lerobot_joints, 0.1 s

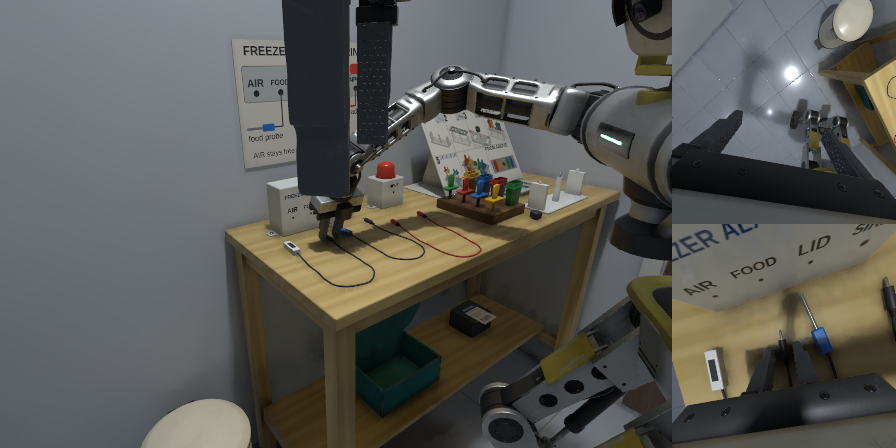R joints 103 23 -127 77 -94 65 -80, 579 -204 18, 27 -26 -93, -70 -72 0, 25. L joints -11 131 24 82 130 -102 10, 386 410 345, 0 0 -100, 0 -100 0, 110. Torso joints 313. Base. Camera 341 621 382, 24 -90 -37, -97 -25 -2
{"right_j1.pos": 102.7, "right_j2.pos": 22.6, "right_j3.pos": -126.6, "right_j4.pos": 76.7, "right_j5.pos": -93.5, "right_j6.pos": 64.7, "right_j7.pos": -79.9, "right_grip.pos": 23, "left_j1.pos": -11.5, "left_j2.pos": 131.2, "left_j3.pos": 24.1, "left_j4.pos": 81.8, "left_j5.pos": 129.6, "left_j6.pos": -102.1, "left_j7.pos": 9.6, "left_grip.pos": 100, "t1.pos": 312.7, "forward.pos": 0.0, "left.pos": 0.0, "turn_left.pos": 0.0}

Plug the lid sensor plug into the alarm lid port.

{"right_j1.pos": 101.7, "right_j2.pos": 23.1, "right_j3.pos": -125.4, "right_j4.pos": 76.6, "right_j5.pos": -94.7, "right_j6.pos": 65.2, "right_j7.pos": -79.8, "right_grip.pos": 23, "left_j1.pos": -11.5, "left_j2.pos": 131.1, "left_j3.pos": 24.0, "left_j4.pos": 82.1, "left_j5.pos": 129.6, "left_j6.pos": -101.9, "left_j7.pos": 9.7, "left_grip.pos": 100, "t1.pos": 314.3, "forward.pos": -0.1, "left.pos": 0.1, "turn_left.pos": 0.0}
